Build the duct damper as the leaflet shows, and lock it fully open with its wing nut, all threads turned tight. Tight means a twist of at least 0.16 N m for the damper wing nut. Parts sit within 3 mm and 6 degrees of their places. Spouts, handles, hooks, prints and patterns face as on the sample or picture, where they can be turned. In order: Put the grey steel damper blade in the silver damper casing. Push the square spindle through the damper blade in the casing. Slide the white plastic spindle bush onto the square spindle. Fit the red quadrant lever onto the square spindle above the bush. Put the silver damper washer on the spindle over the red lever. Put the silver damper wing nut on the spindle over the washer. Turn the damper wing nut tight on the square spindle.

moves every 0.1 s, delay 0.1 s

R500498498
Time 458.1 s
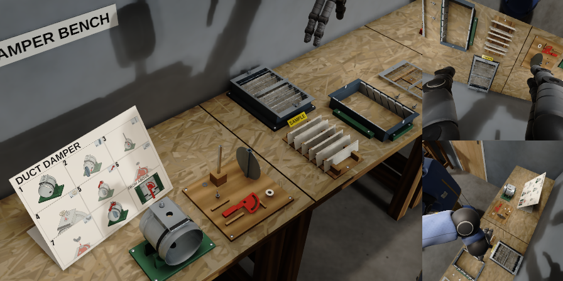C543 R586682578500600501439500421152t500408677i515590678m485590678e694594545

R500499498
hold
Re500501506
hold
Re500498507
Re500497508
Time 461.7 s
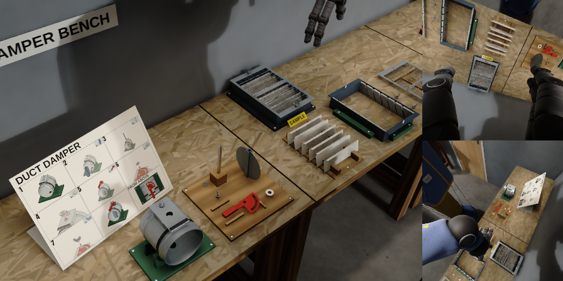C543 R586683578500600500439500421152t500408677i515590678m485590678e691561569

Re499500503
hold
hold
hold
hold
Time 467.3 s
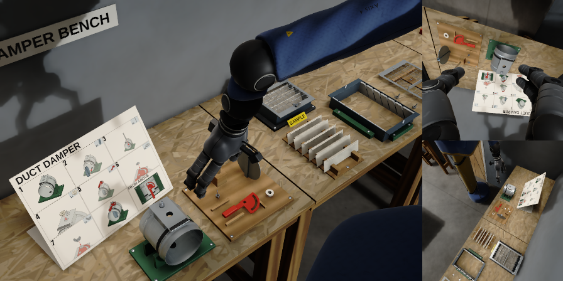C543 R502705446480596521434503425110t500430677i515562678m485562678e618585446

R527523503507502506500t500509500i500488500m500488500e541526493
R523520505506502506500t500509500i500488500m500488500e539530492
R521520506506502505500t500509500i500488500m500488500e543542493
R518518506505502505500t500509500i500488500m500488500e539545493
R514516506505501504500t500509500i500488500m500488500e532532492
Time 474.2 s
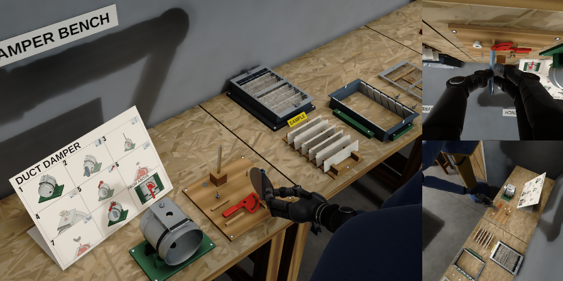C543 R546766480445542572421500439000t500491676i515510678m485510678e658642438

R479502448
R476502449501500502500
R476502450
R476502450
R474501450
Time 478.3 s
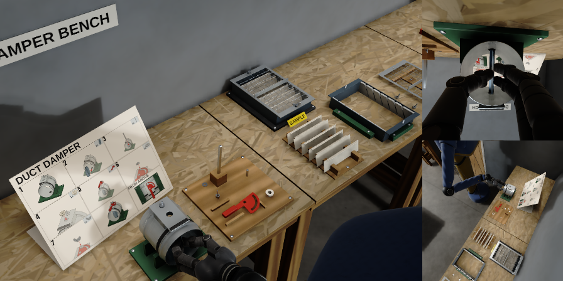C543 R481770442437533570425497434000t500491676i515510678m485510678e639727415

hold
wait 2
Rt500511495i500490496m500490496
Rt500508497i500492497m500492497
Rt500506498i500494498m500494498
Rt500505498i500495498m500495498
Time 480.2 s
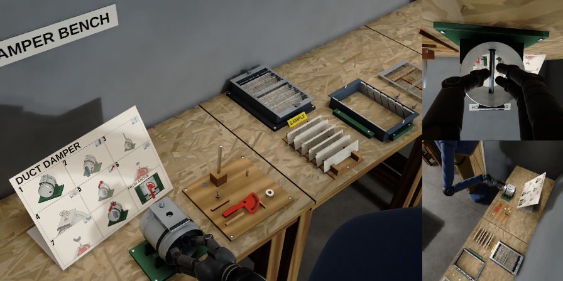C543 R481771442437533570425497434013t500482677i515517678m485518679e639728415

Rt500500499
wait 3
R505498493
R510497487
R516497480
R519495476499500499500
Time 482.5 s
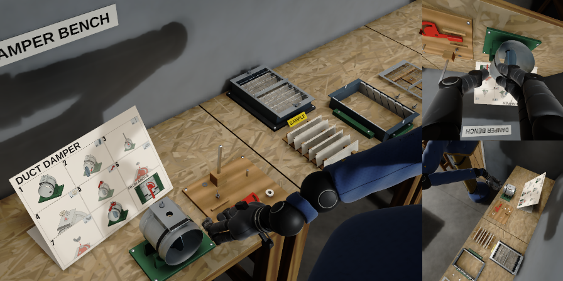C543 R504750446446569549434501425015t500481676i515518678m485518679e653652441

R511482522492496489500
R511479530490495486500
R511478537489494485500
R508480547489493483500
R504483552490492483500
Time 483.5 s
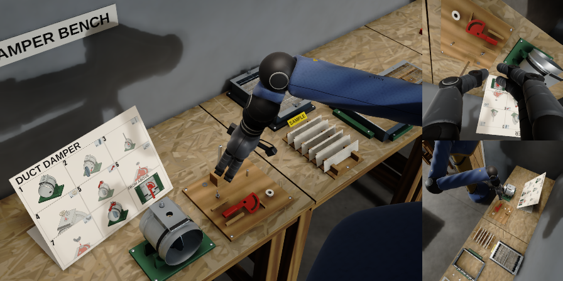C543 R511737484474595516452501412015t500481676i515518678m485518679e637665449

R498496510500498496500e487489508
R498497512499498497500e489487507
R498498512499498497500e488487507
R498498513499499497500e488487507
R498498512499499497500e487487507
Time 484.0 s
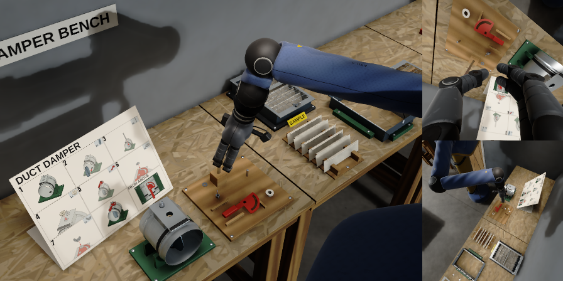C543 R510736491481597512456502410015t500481676i515518678m485518679e629659453

R498497511499498497500e489486506
R498496511499498497500e488486506
R499496512498498497500e485485507
R498497513498498496500e483486507
R498497514499498496500e482487507
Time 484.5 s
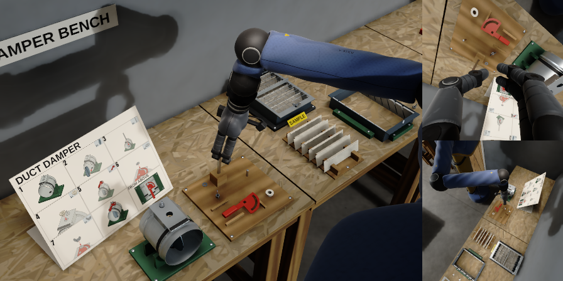C543 R510736498486599508459502409015t500481676i515518678m485518679e623652457

R498497514499498496500e483487506
R499497513499498497500e484486506
R498497513499498497500e481485507
R499498514499498496500e480486506
R497504522498497494500e467486509
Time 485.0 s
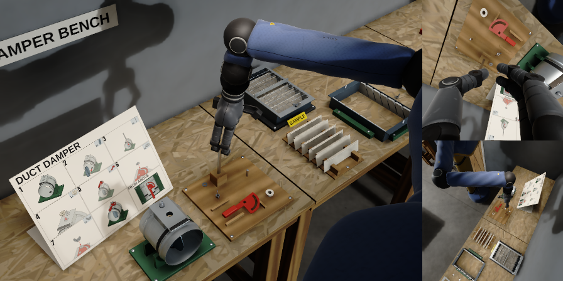C543 R509736506492600505462501407015t500481676i515518678m485518679e614644460

R496512529496495493500e456486509
R497520523497496494500e463487508
R499525509e480492504
R501522499
R502513497e496498501
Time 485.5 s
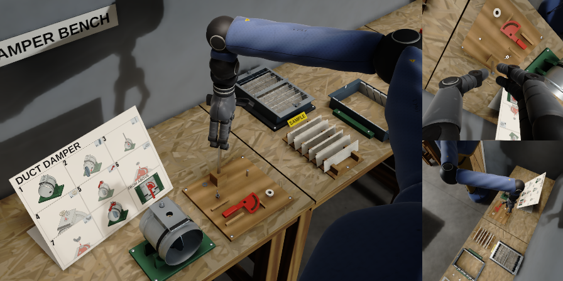C543 R508744517501600499468499405015t500481676i515518678m485518679e599637463

R502507497e497498501
hold
hold
hold
hold
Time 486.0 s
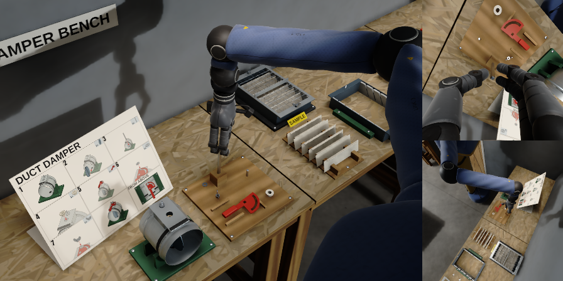C543 R508749517500600500468500405015t500481676i515518678m485518679e598636464

hold
R500499497501501500500
R500499497501501501500e499497500
hold
hold
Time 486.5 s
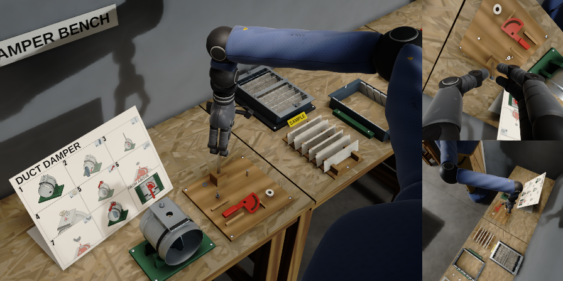C543 R508749516500600501467501406015t500481676i515518678m485518679e599635464

R500499498
hold
hold
hold
Rt500507500m500486495
hold
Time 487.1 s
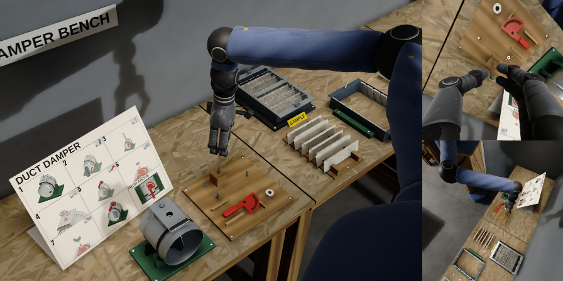C543 R508749516500600501467500406015t500481676i515518678m485518679e599635463

hold
Rt500504500m500494498
Rt500506500m500491497
Rt500508499m500488495
Rt500510498m500486494
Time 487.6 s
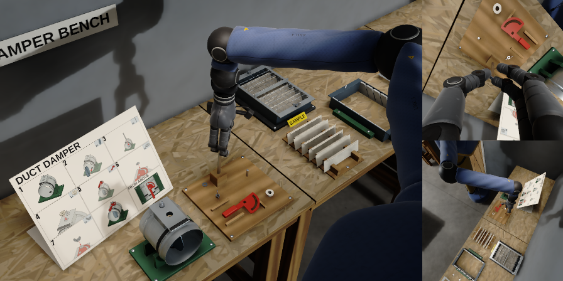C543 R508749516499600501467500406004t500486678i515518678m485508675e599635463

Rt500511496m500484492
Rt500511494
Rt500511493
hold
hold
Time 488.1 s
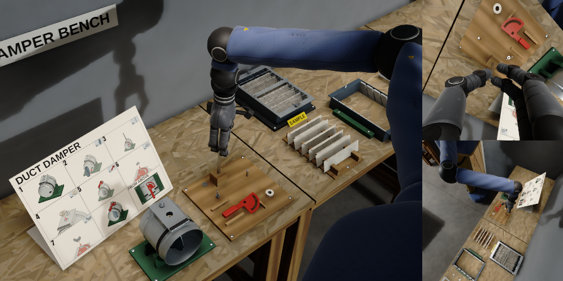C543 R508749516500600501467500406002t500488677i515518678m485507675e599635463

R500491498
R500484498e497491500
R500475498e497479499
R500467498e495476499
R498459495e498476498
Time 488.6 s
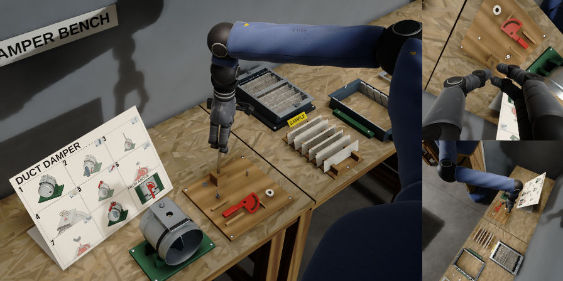C543 R508744516499600501467500406003t500487677i515518678m485507675e599630463

R496457488500499499500e496476498
R490460477500498499500e495478498
R484465466500497500500e495481498
R480468460500497500500
R479467459500497500500
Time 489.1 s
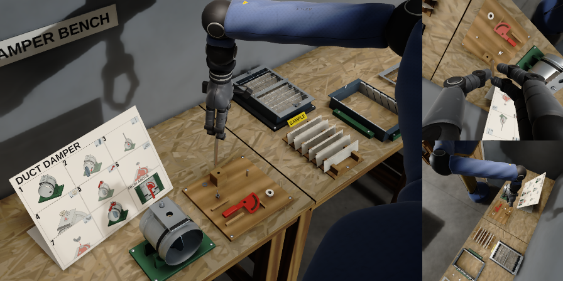C543 R504725508499600501469501405003t500487677i515518678m485507675e600618461

R479467458500497499500e490481498
R480469458499496499500e486470496
R479470456e485465494
R478473454499497500500e485473495
R476478453e483484498
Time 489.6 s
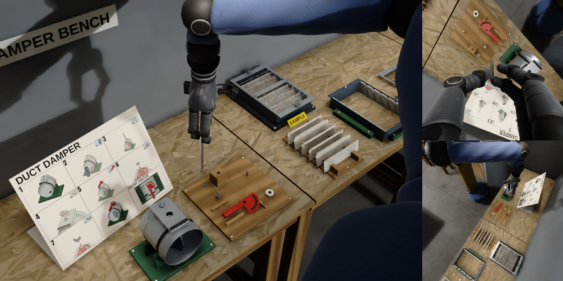C543 R493709487499600502475502403003t500487677i515518678m485507675e596605459

R475483453499498500500e480482497
R474491452e475477495
R474496451e474482496
R476501454e475492499
R480505460
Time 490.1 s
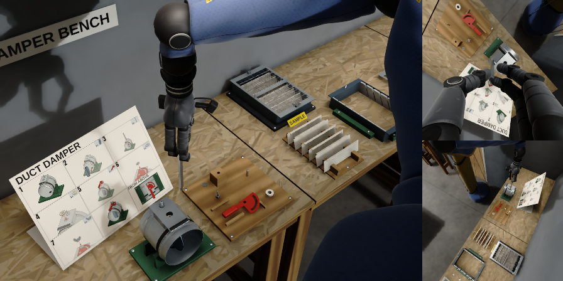C543 R479703463500600502477501403003t500487676i515518678m485507675e585593457

R487509474
R495511489
R500508497
hold
hold
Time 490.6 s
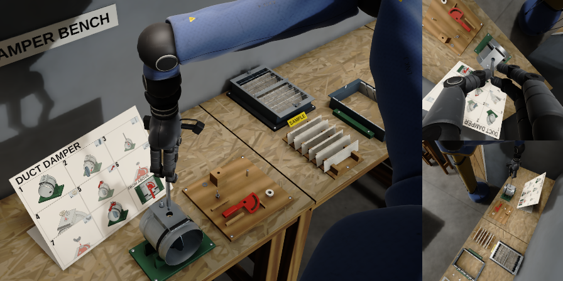C543 R473707452500600501477501403003t500487676i515518678m485507675e578594458

hold
hold
hold
R498503498501499499500
R497508497
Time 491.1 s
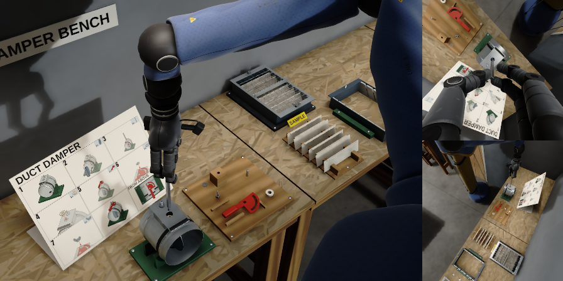C543 R473707452499600501477501403003t500487676i515518678m485507675e578594458

R497514497501500499500
R498516497
R500515498e495507502
R501512498
R501510498
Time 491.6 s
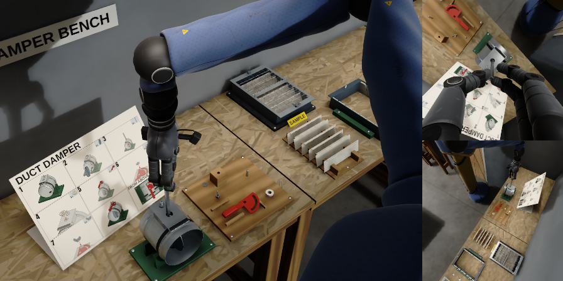C543 R472715452501600502478502403003t500487676i515518678m485507675e574596459

R501510498
R500512498
R500516498
R500523498
R500530498e493515504
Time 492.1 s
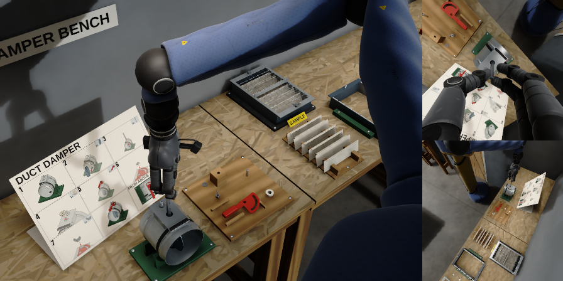C543 R472722452501600502478502403003t500487676i515518678m485507675e572600460

R501534498e491516504
R501533499
R501527498
R500520498e497520504
R500511498501502500500e502520505
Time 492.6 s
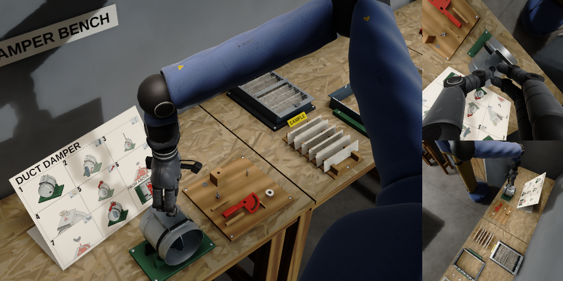C543 R472739452501600502478502403003t500487676i515518678m485507675e569607462

R501506498500504500500e503518504
R501503498500504501500e502512502
R500503498500504501500e500508501
R500503498500504500500
R500503498500503500500
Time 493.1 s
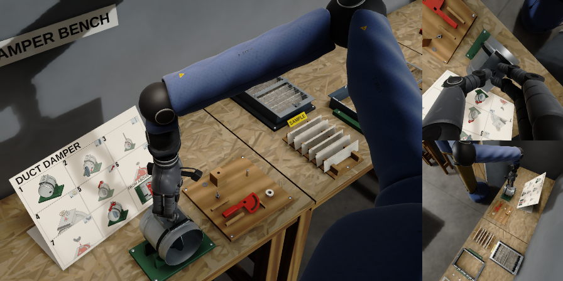C543 R472744452501600502472502404003t500487676i515518678m485507675e569614463

R500503498501503500500
R500501498
R500500498500501500500
hold
hold
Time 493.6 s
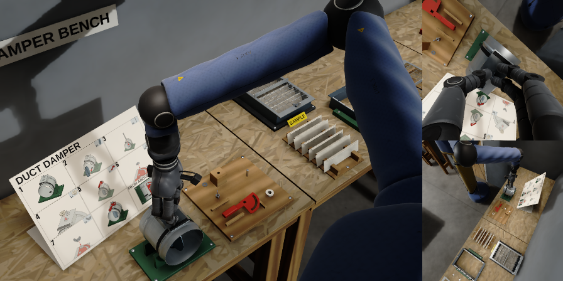C543 R472746451501600502468502405003t500487676i515518678m485507675e568615463

Rt500501500m500495498
hold
Rt500501500m500498499
Rt500501499i500501500m500501500
Rt500499499i500503500m500502500
